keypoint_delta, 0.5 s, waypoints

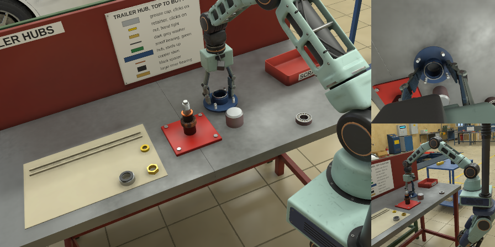R 28 725 1053, 0 100 1, 93 0 37, 78. Base. Camera 1619, -8 62 78, 99 13 0

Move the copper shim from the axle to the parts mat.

R500474499521501507480501491 B500500500
